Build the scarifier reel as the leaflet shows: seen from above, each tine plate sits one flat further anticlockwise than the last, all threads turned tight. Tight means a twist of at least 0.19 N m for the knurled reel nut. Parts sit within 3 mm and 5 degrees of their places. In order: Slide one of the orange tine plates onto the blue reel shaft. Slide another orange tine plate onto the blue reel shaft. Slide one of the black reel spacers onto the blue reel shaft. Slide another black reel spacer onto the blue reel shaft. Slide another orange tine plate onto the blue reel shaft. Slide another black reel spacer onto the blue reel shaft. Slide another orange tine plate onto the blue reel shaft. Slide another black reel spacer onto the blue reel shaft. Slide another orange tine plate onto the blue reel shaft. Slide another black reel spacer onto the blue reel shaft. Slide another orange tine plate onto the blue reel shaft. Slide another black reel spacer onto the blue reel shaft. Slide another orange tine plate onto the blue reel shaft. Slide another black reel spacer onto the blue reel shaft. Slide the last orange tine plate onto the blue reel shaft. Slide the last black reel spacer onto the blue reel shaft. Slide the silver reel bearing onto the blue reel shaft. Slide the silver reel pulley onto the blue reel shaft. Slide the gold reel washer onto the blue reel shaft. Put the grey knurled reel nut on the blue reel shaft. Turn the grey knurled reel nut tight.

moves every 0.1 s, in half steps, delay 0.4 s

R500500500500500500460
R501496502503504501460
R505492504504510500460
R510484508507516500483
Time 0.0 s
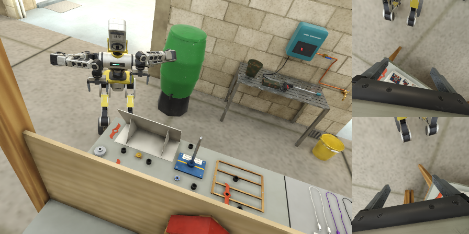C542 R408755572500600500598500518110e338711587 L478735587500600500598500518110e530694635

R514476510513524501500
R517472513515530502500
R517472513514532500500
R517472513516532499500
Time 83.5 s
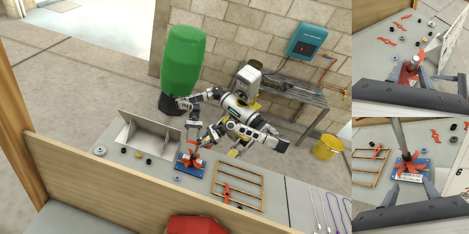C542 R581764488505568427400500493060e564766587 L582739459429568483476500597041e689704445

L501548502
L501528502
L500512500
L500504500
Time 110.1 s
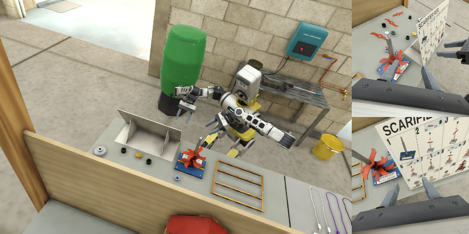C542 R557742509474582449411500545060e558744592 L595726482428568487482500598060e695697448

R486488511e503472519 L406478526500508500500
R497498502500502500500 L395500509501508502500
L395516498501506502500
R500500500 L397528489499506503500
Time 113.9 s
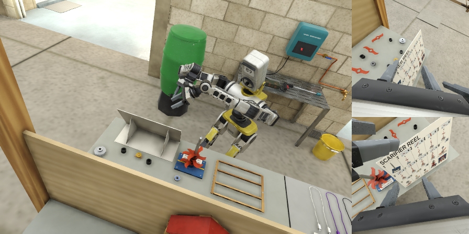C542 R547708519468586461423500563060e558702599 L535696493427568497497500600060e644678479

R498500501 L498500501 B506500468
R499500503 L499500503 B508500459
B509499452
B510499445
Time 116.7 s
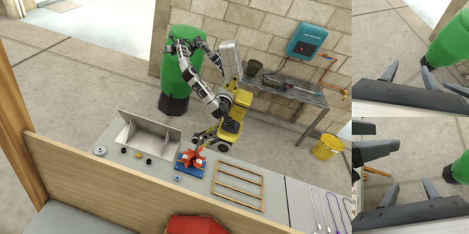C542 R550708654451586511521500598060e627702681 L522697653464568564588500548060e560678550

B519500499
B523500499
B528500500
B532500500
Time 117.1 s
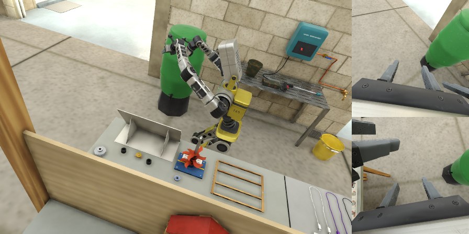C542 R548708655450586511521500598060e625702681 L520696653464568564588500548060e558678551

B536500500
B540500500
B544500500
B547500500
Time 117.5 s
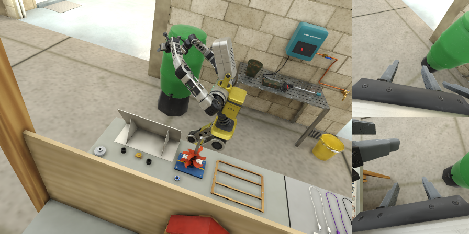C542 R538708659450586511521500598060e616702685 L510696658464568564588500548060e549678555

B550500500
B554500500
B557500500
B560500500
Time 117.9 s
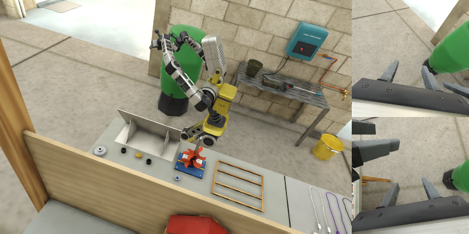C542 R521708667451586511521500598060e600702692 L493696665464568564588500548060e533678562

B563500500
B565500500
B567500500
B568500500
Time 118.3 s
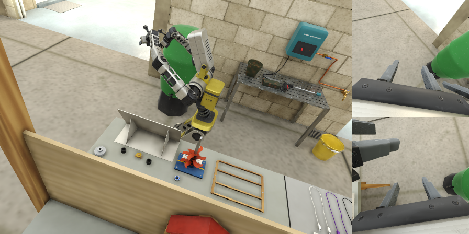C542 R499708676451586511521500598060e578702702 L470696675464568564588500548060e511678571

B570500500
B571500500
B572500499
B573500499
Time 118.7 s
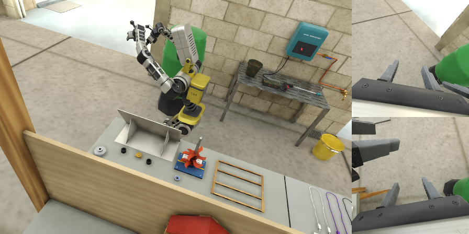C542 R472708688451586511521500598060e552702713 L443696687464568564588500548060e484678583

B574500500
B574500500
B573500500
B572500500
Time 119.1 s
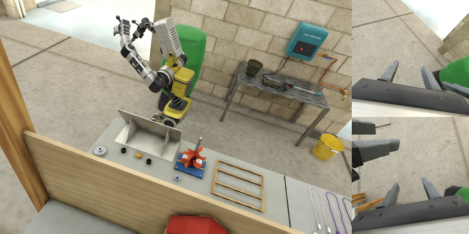C542 R443708701451586511521500598060e523702726 L414696700465568564588500548060e455678595

B572500500
B571500500
B570500500
B568500500
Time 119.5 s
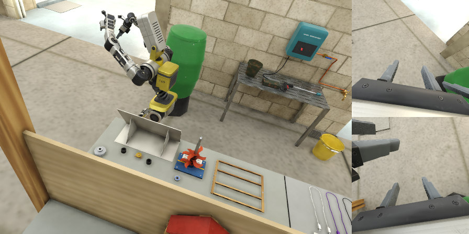C542 R412708714451586511521500598060e493702739 L384697713465568564588500548060e425678609

B566500500
B563500500
B561500500
B559500500
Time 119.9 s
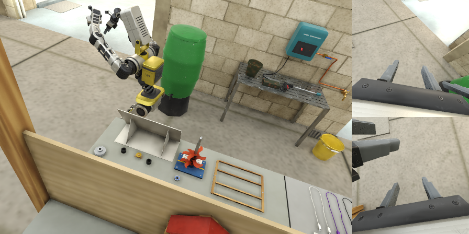C542 R383708727451586511521500598060e463702752 L355696725465568564588500548060e396678621

B556500500
B552500500
B549500500
B545500500
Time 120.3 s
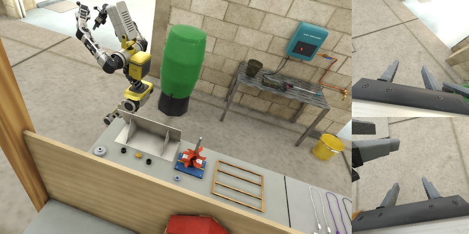C542 R358708738451586511521500598060e437702763 L330696737465568564588500548060e370678633

B542499500
B538499500
B534500499
B530501499
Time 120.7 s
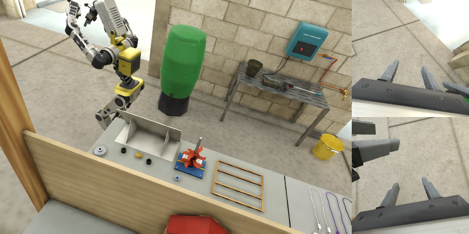C542 R337708747451586511521500598060e415702773 L308696746465568564588500548060e348678642

B525500500
B521500501
B516500500
B512500500
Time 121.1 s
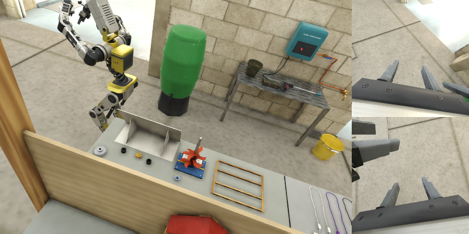C542 R322708754451586511522500598060e400702780 L294697753465568564588500548060e332678649

B507500500
hold
B501500502
B502500506
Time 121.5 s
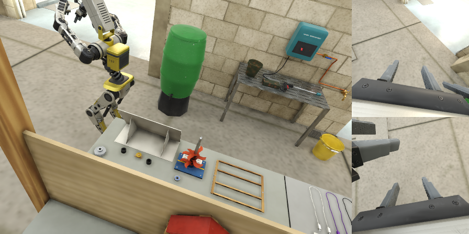C542 R314708757451586511522500598060e391702784 L285697756465568564588500548060e323678653

B505500510
B506500513
B508500517
B509500522
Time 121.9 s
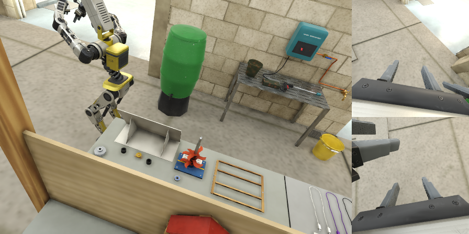C542 R312708757450586511521500598060e389702784 L284696756464568564588500548060e322678654

R499500498 L499500498 B511500526
B512500529
L499500498 B514501533
B516501536
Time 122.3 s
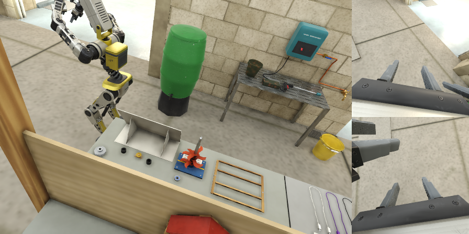C542 R305708754450586508517500599060e382702784 L277696751461568562585500552060e320678651

R497500499 B517501540
B518500544
B520501547
L499500498 B521501550
